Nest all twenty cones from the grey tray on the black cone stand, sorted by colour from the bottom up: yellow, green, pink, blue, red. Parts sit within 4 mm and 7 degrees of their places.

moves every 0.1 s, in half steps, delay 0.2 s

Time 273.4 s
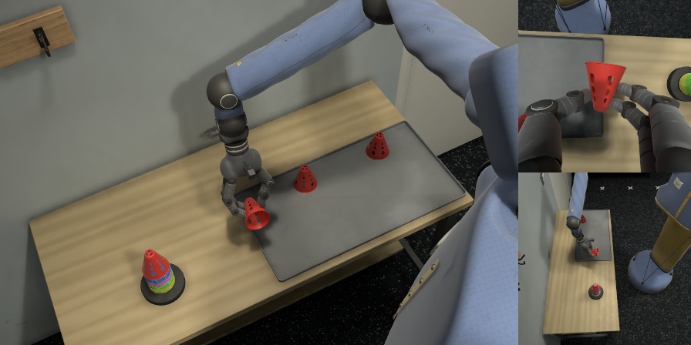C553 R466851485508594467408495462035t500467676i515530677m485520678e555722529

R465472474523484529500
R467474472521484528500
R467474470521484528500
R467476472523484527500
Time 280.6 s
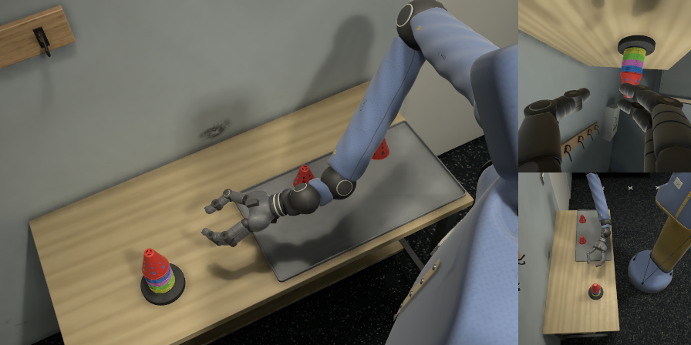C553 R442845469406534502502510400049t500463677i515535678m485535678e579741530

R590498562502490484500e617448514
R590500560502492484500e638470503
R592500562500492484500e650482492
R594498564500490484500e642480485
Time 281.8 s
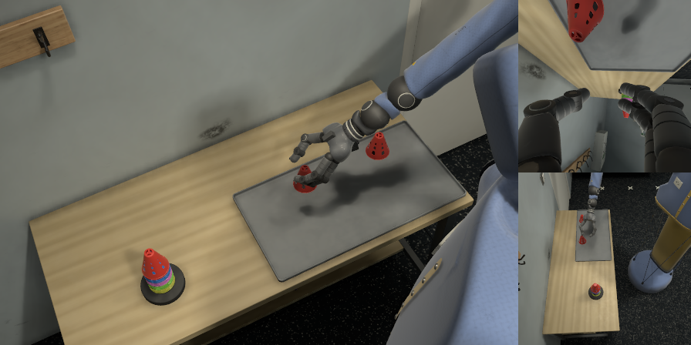C553 R504847513424564487524508403050t500463677i515536678m485536678e647715530

R592506566502492482500
R590504566502492484500
R592506564500490484500
R592508564500490482500
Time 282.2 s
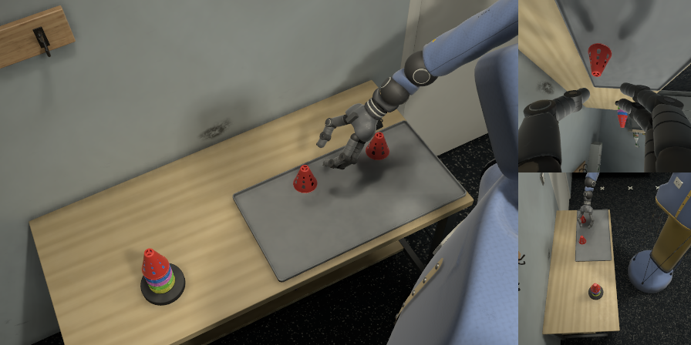C553 R524849527433572483531506405050t500463677i515536678m485536678e659709526

R590510564502492482500
R588512564502492484500
R588516562502492484500
R584520559501492486500
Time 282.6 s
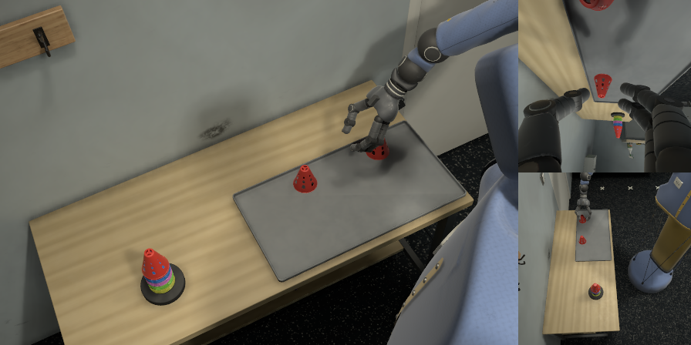C553 R544852541443580480537503407050t500463677i515536678m485536678e666707523

R565518547501494490500
R547516533
R525508515
R510502503
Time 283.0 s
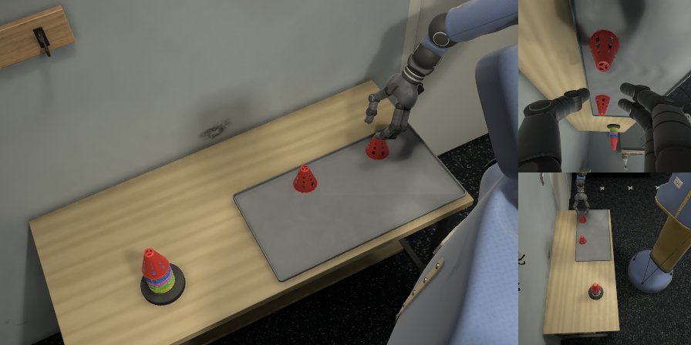C553 R561856554451584477542500409050t500463677i515536678m485536678e668706522

R500496498
hold
hold
hold
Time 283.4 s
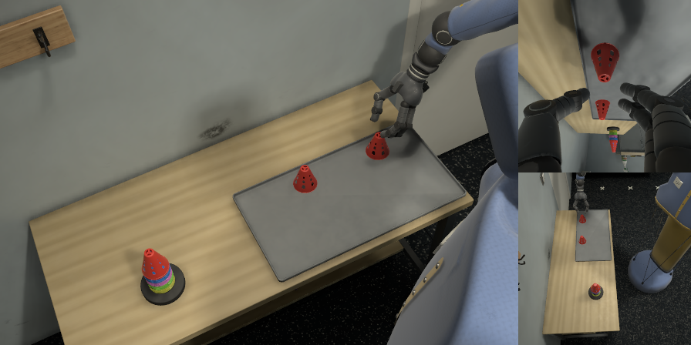C553 R564858556452585477542500409050t500463677i515536678m485536678e668706522

R498520500
R498544502
R498556502e453520521
R500554500e453522521
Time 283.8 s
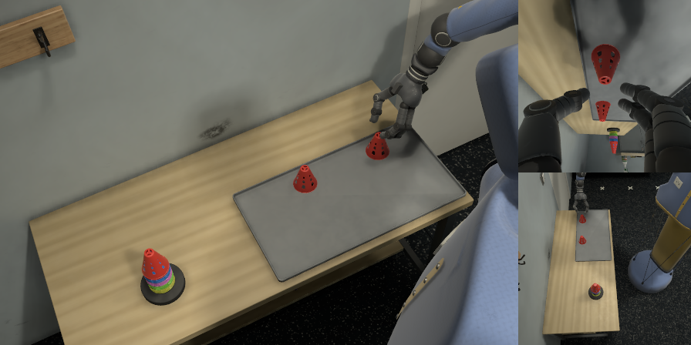C553 R564861556452585477542500409050t500463677i515536678m485536678e667707522

R500544498e462522516
R505536494e471520511
R502518496
hold
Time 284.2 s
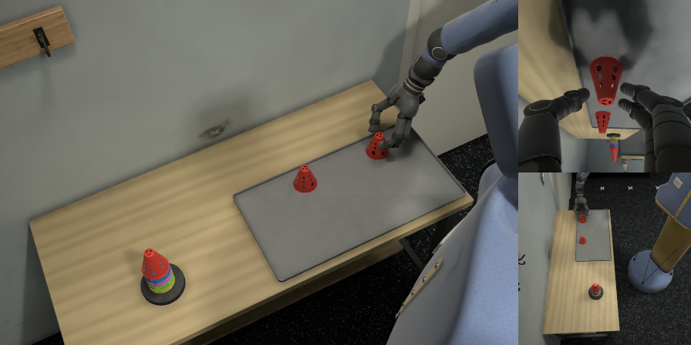C553 R564873557452585477542499409050t500463677i515536678m485536678e658711526

R500496498
hold
hold
hold
hold
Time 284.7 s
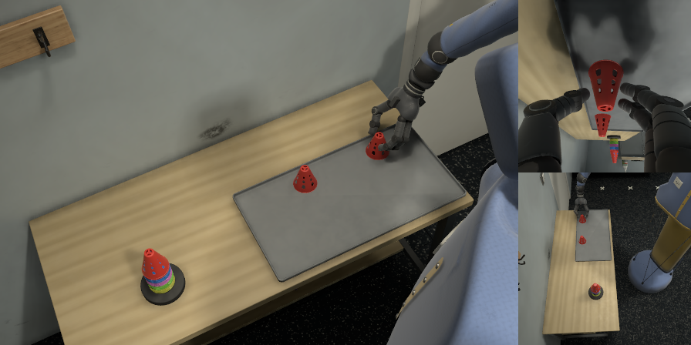C553 R564874557452585477542500409050t500463677i515536678m485536678e657712527

hold
R500494498
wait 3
Rt500505500i500496500m500495500
hold
Rt500505500i500496500m500495500
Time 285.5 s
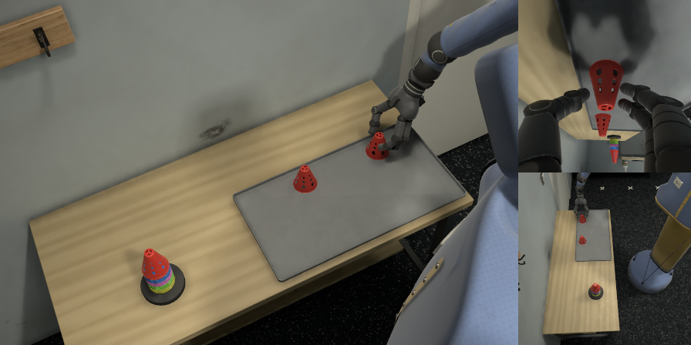C553 R564874557452585477542500409050t500463677i515536678m485535678e657712527

Rt500505500i500496500m500495500
Rt500505500i500496500m500495500
Rt500505500i500496500m500495500
Rt500499500i500501500m500495500
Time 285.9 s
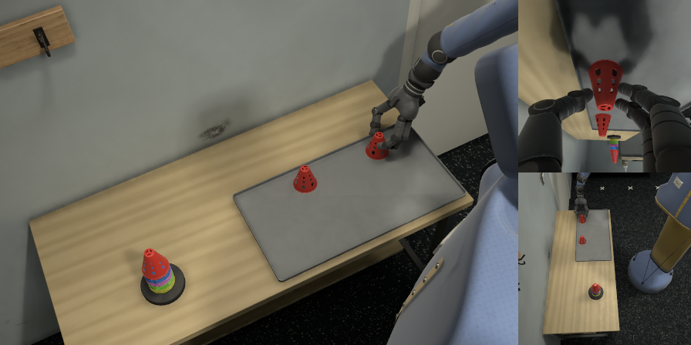C553 R564874557452585477542500409038t500470677i515531678m485529678e657712527

Rt500499500m500495500
Rt500504499i500497500m500498500
Rt500510498i500494499m500497499
Rt500508498i500495499m500498499
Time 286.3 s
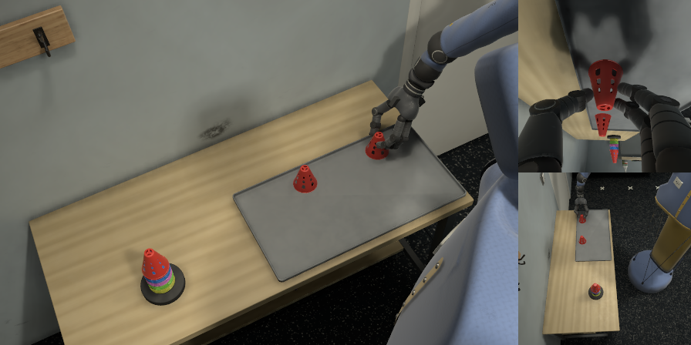C553 R564874557452585477542500409036t500469677i515531678m485525678e657712527

Rt500506498i500497499
R500490498t500506498i500496499m500496498
R500476498t500507498i500495499m500495498
R500458496t500506498
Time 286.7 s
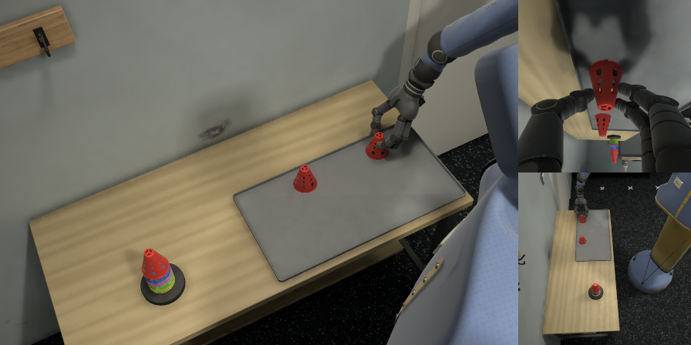C553 R564874557452585477542500409033t500472676i515530678m485526678e657712527

R500442496t500507498i500494499
R500430498
R500426498
R498432498500500500500t500508498i500493498m500494499
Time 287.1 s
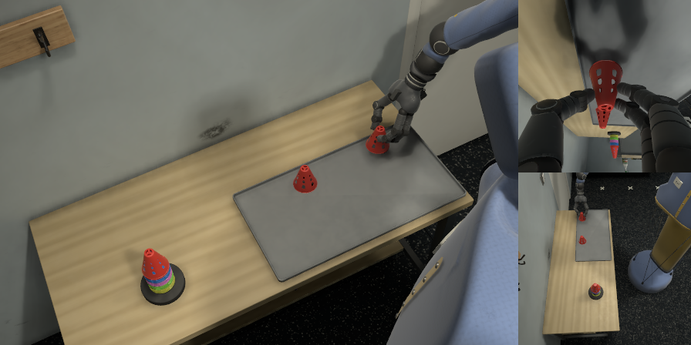C553 R564866557452585478542500409032t500473676i515530678m485526678e662709524

R498448498t500509497m500493498
R498468498i500492498
R500486498t500509497
R500494498
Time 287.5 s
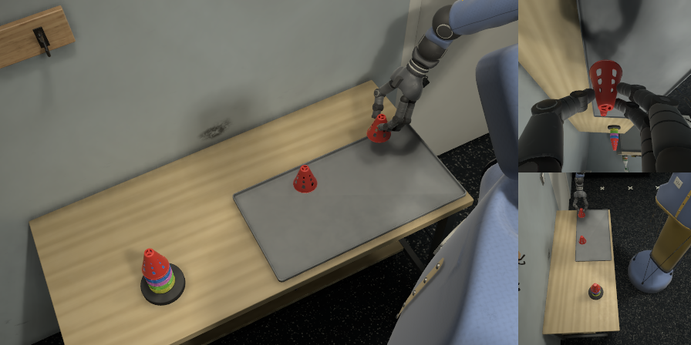C553 R564852557452585478542501409032t500473676i515529678m485525678e670705521

hold
hold
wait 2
R500496496
hold
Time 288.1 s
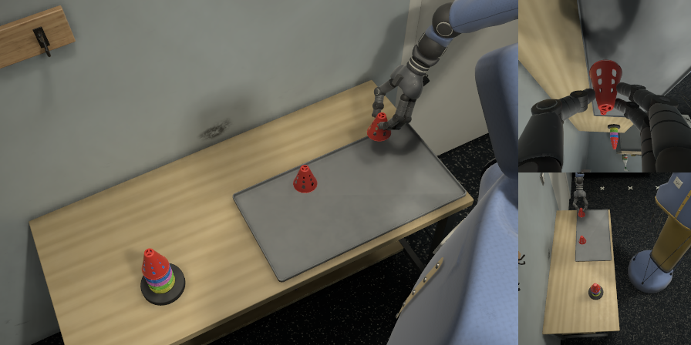C553 R564852557452585478542500409031t500473676i515529678m485525678e671705520

hold
R482488484
R459478469
R436472455
R421470445
R412468440
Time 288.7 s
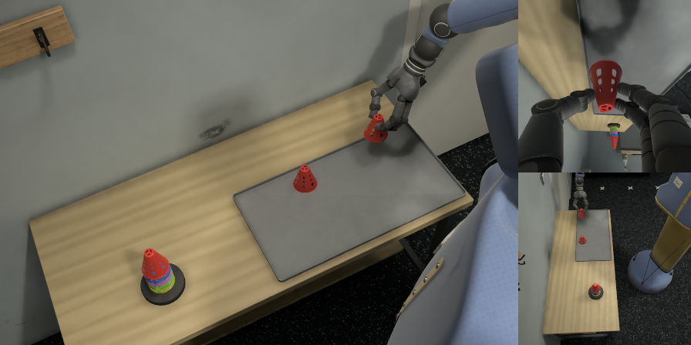C553 R560850554452585478542500409031t500473676i515529678m485525678e670704520

R412472440500500498500
R412472440e455500523
R414474441e453500523
R412474440e451502523
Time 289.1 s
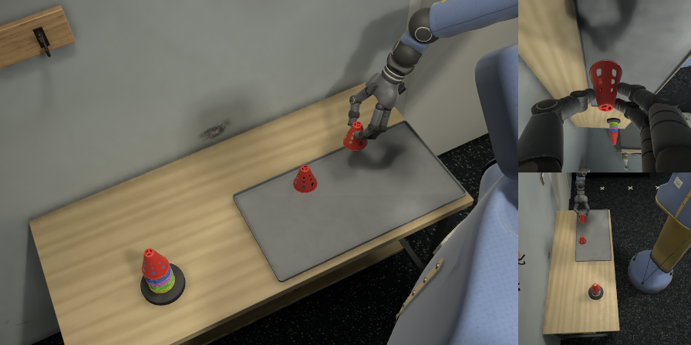C553 R542844542452585478542500409031t500473676i515529678m485525678e665705523

R412476436498502500500e445502524
R412474438
R412476440
R412478438
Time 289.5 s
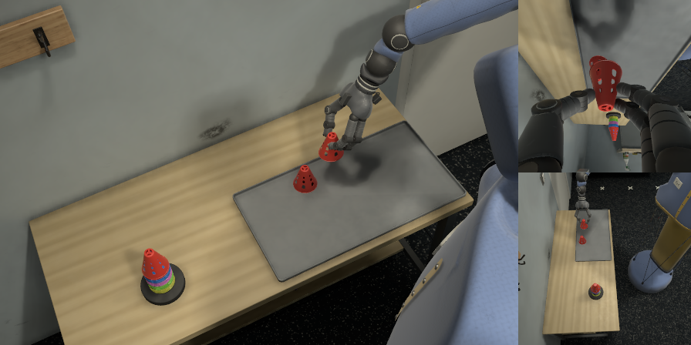C553 R526840531453585478541500409031t500473676i515529678m485525678e654705528

R412476438500500500500
R412476438
R410478440500502500500e417502521
R412480438
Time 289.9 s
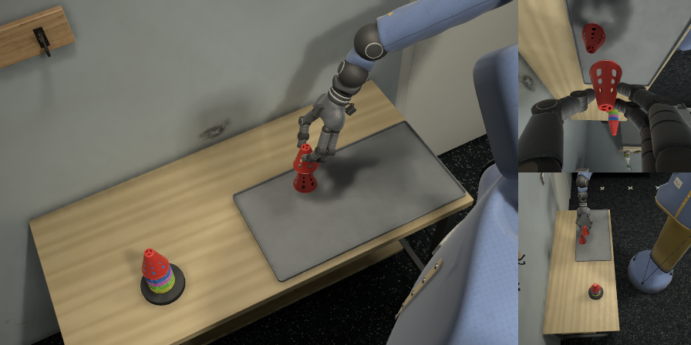C553 R504835516453585478541499409031t500473676i515529678m485525678e640707533

R410478438
R412480438
R414480439500500498500e408504510
R412480438e399500507
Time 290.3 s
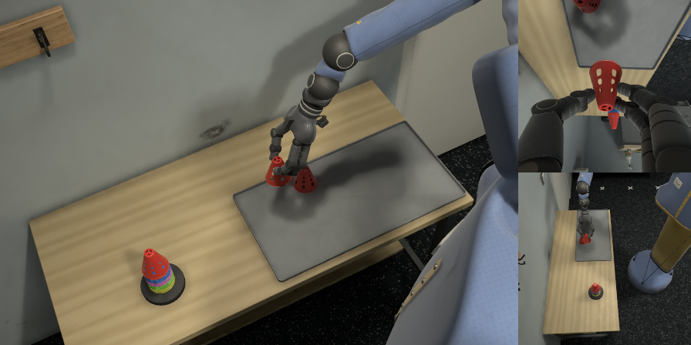C553 R485831503453585478540499408031t500473676i515529678m485525678e621707537

R408480440500502500500e397502503
R412484438e405506500
R412482438e402502496
R412482438e400504491
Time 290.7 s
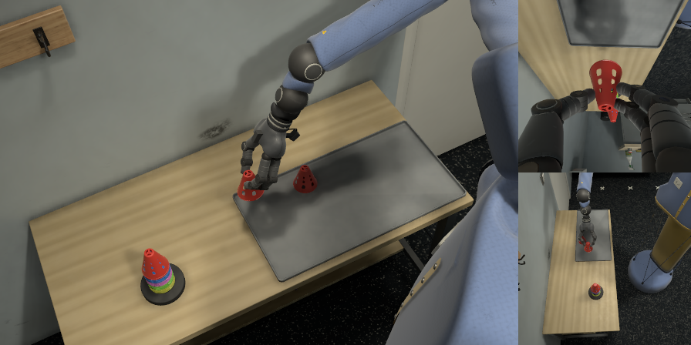C553 R466827490454586478540498408031t500473676i515529678m485525678e600708539

R412482438
R410484438502502500500
R410486438
R410488438500502498500t500508498i500491497e396502475
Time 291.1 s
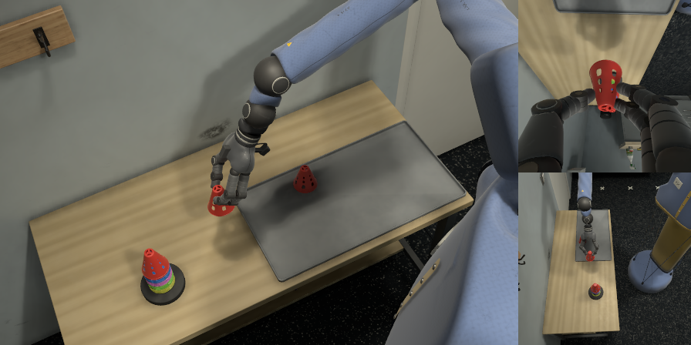C553 R447824477454586478539498408031t500473676i515529678m485525678e578708537

R412492438e398500471
R412494438
R412496438
R414500441
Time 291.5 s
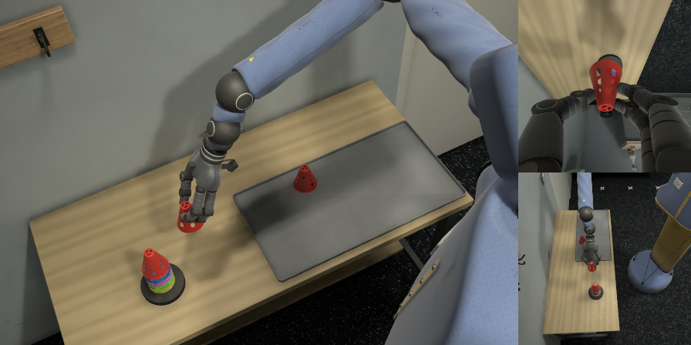C553 R427823464455587479538497408031t500473676i515528678m485525677e556709531

R420506443e416516459
R440512455e433512465
R459510469
R482506484
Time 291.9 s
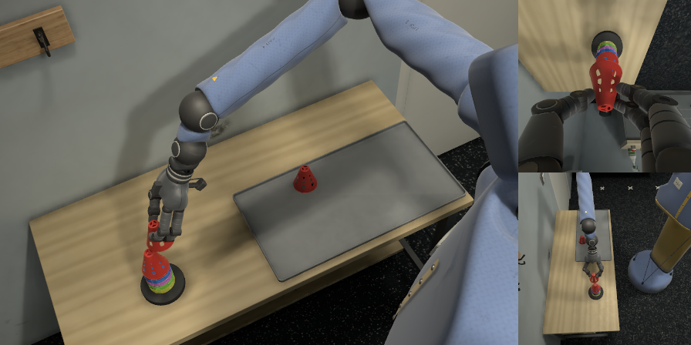C553 R409823452455587479538497408031t500473676i515528677m485524677e536712522

R495500493
hold
hold
hold
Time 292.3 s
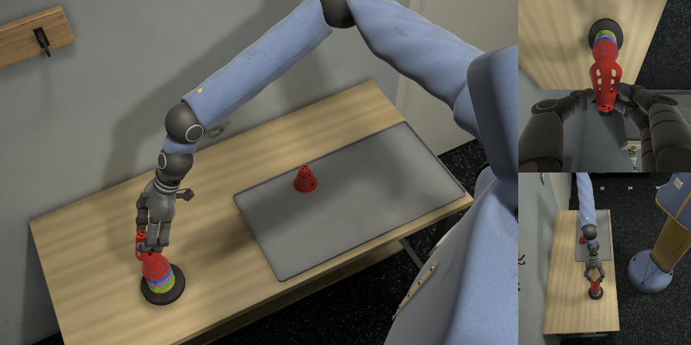C553 R403825448455587479538497408031t500473676i515528677m485524677e530713518

hold
R500498498
hold
hold
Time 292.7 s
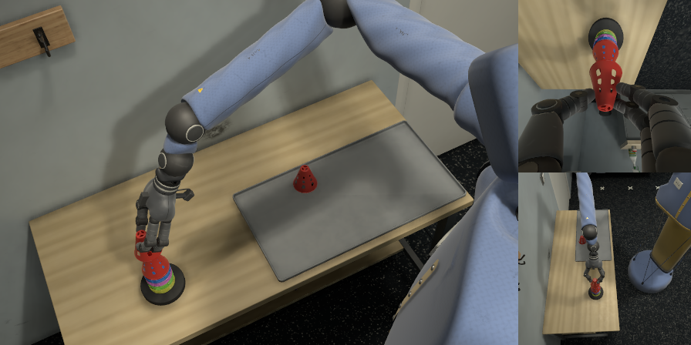C553 R403825448454586479538498408031t500473676i515528677m485524677e530713518

R500498498
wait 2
R501518494
R501542494
R501560494
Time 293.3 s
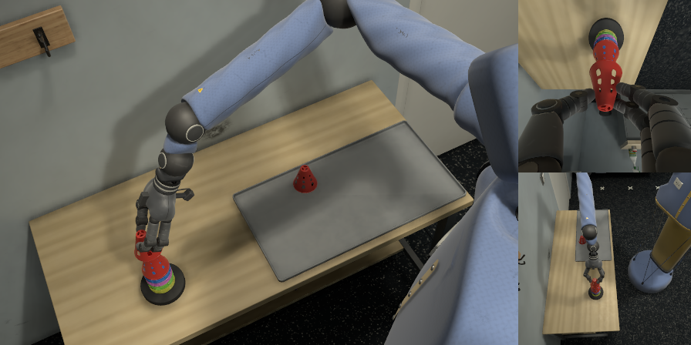C553 R403826448454586479538498408031t500473676i515528677m485524677e530713518

R500564496502502500500
R500554496e491530489
R502540496
R500528498
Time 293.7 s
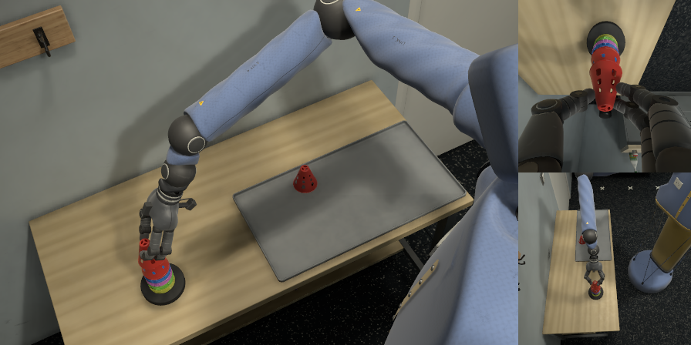C553 R403835448455587479538498408031t500473676i515528677m485524677e529721516

R502526496500500500500
R502514498
hold
R500500498
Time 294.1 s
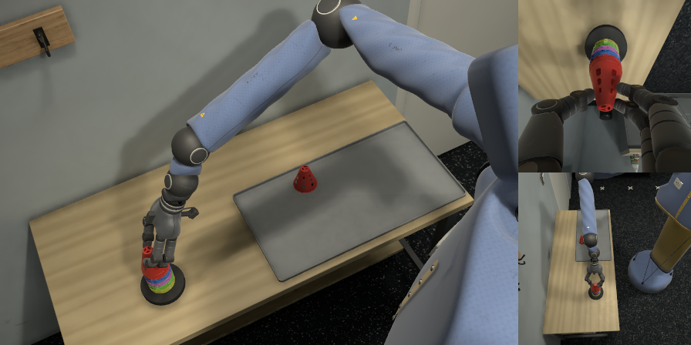C553 R403844448454587480537498407031t500473676i515528677m485524677e528725515

hold
Rt500507498i500495499m500496499
Rt500503500i500498500m500499500
Rt500499500i500501500m500501500
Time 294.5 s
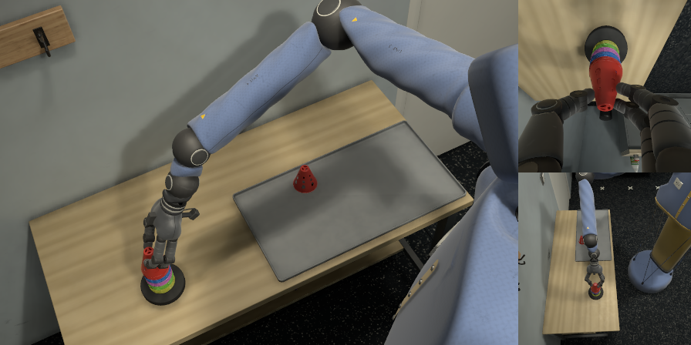C553 R403846448454587480538498407031t500472677i515528677m485524677e528725515

Rt500498500i500502500m500502500
Rt500497500i500503500m500503500
Rt500496500i500504500m500504500
Rt500492500i500507500m500509500
Ri500504500
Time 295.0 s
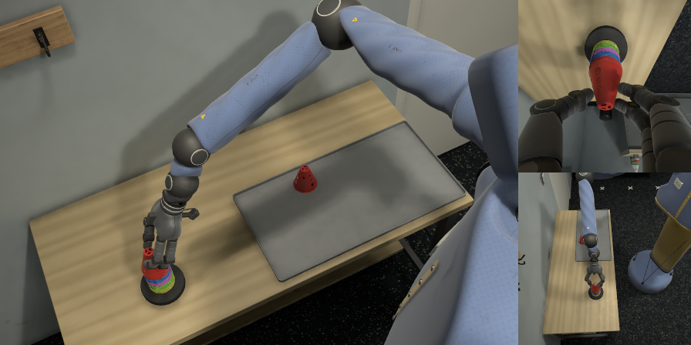C553 R403846448454587480538498407037t500469677i515531678m485527678e528725515

Rm500506500
Ri500501500
hold
hold
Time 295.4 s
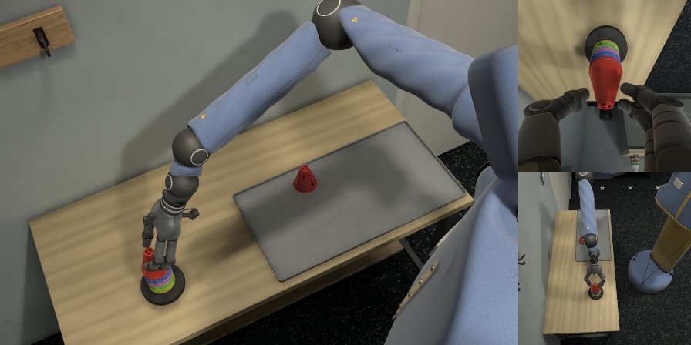C553 R403846448454587480538498407051t500462677i515536678m485536678e528725515

R519486510t500501499i500499500m500499500
R541476527
R566478545t500501500
R582488557500498500500e582482545
R590494564e590486544
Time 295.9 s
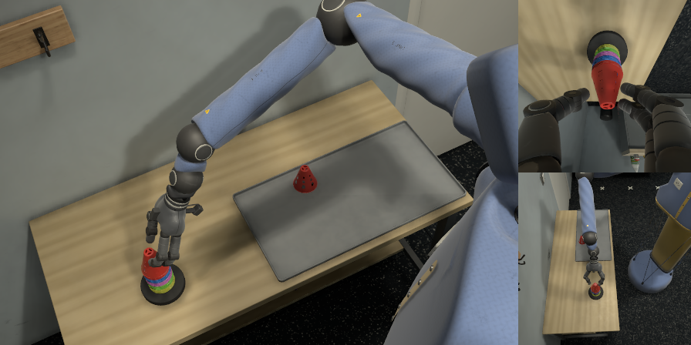C553 R407844451454587480537498407050t500463676i515536678m485536678e532724518

R588496566500498502500e598486543
R590502566
R590502566
R590504564500498500500
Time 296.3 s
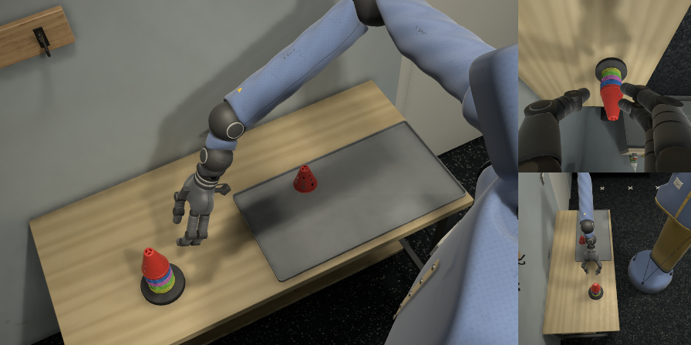C553 R425842465454586480538499408050t500463677i515535678m485535678e551720528

R588504564e598488524
R590506564500498500500e596486520
R587506568e597488516
R590508566500498500500e599492513
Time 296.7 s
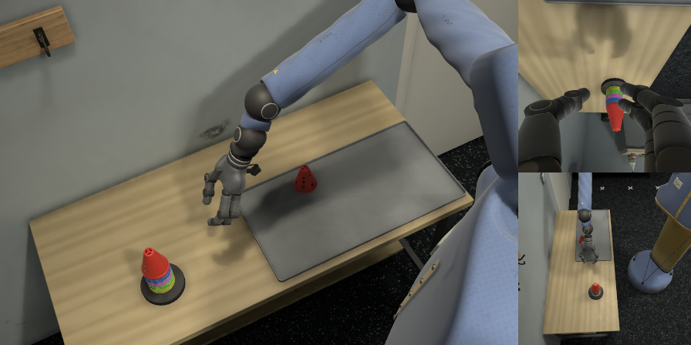C553 R444844479453586479539499408050t500463677i515535678m485535678e573718535

R590510566500498502500e596492508
R590512566
R590510566
R590512564500498500500
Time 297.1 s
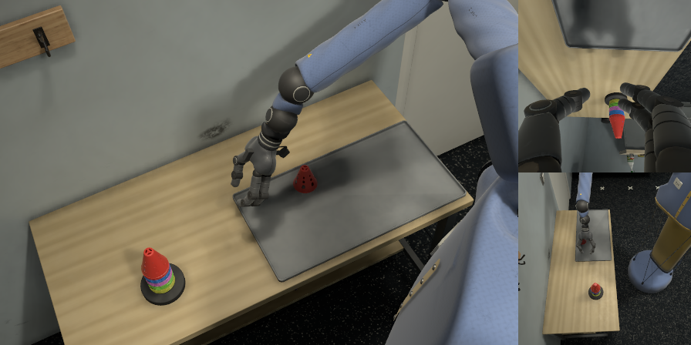C553 R461845493453586479540500408050t500463677i515535678m485535678e594716538

R588514566e581494495
R588518566e571490493
R586520563500498502500e569494491
R584522561e561500490
